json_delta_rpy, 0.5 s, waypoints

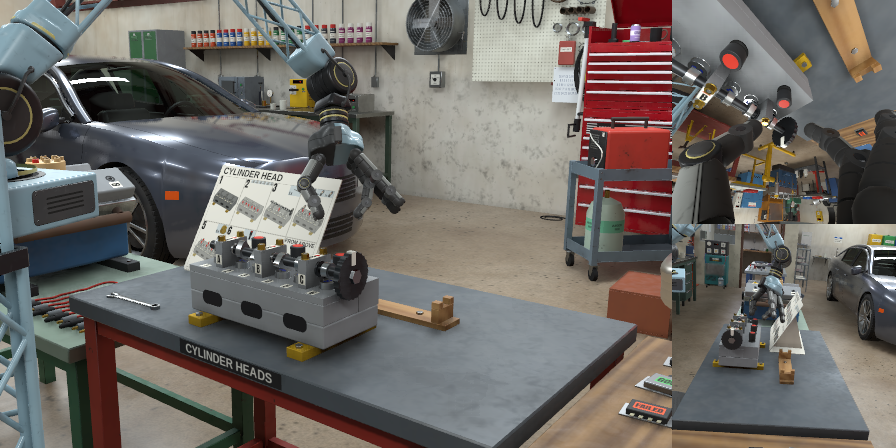R 489 -447 248, -39 -23 -89, 50 -87 1, 57, tips 0 -42 176, 30 118 162, 0 38 178, -30 117 164. Camera -808 -1011 524, 89 39 -21, 40 -92 0

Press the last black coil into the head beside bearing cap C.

{"arm": {"position": {"x": 17.1, "y": 8.8, "z": 54.5}, "rotation": {"roll": 5.6, "pitch": -9.5, "yaw": -0.3}, "thumb": {"thumb_x": 0.0, "thumb_y": 0.4, "thumb_z": 0.6}, "index": {"index_x": 0.0, "index_y": 6.3, "index_z": -5.4}, "middle": {"middle_x": 0.0, "middle_y": 0.8, "middle_z": 0.3}, "ring": {"ring_x": 0.0, "ring_y": 7.4, "ring_z": -7.0}}}
